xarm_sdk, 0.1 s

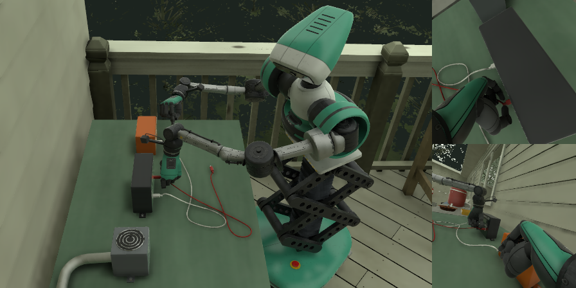R 514 -329 816, 24 70 -67, 69 37 63, 0, tips 21 44 80, 17 46 124, 6 44 75, -10 40 66, -22 38 60. L 629 -68 758, 5 -50 -87, -19 -85 48, 5, tips 18 -32 106, 19 -61 108, 6 -43 73, -10 -41 64, -21 -40 57. Base. Camera 945 1201 1933, -30 -73 -61, -94 35 5
right.set_servo_cartesian([513.6, -329.0, 815.9, 137.1, -23.2, 138.1])
right.set_gripper_position(0)
right.move_thumb(20.8, 43.6, 80.4)
right.move_index(17.4, 46.4, 124.1)
right.move_middle(6.1, 43.5, 74.8)
right.move_ring(-9.6, 39.7, 66.3)
right.move_little(-22.1, 38.3, 59.6)
left.set_servo_cartesian([629.2, -68.0, 758.2, 150.9, -7.9, -8.3])
left.set_gripper_position(44)
left.move_thumb(17.6, -32.0, 105.9)
left.move_index(18.8, -60.5, 107.5)
left.move_middle(6.4, -43.3, 73.4)
left.move_ring(-10.3, -40.6, 64.0)
left.move_little(-21.5, -40.2, 56.6)
base.move(0.0, 0.0, 0.0)

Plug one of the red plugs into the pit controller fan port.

right.set_servo_cartesian([513.4, -328.9, 816.0, 137.2, -23.3, 138.1])
right.move_thumb(21.2, 43.9, 80.4)
right.move_index(17.1, 47.5, 124.7)
right.move_middle(6.1, 43.5, 74.7)
right.move_ring(-9.7, 39.7, 66.2)
right.move_little(-22.0, 38.1, 60.1)
left.set_servo_cartesian([628.1, -67.2, 757.9, 150.9, -7.8, -8.3])
left.set_gripper_position(102)
left.move_thumb(17.6, -28.5, 106.5)
left.move_index(17.4, -65.9, 107.6)
left.move_middle(6.4, -43.4, 73.7)
left.move_ring(-10.2, -40.6, 65.4)
left.move_little(-21.4, -40.3, 58.2)
base.move(-0.2, 0.1, 0.0)
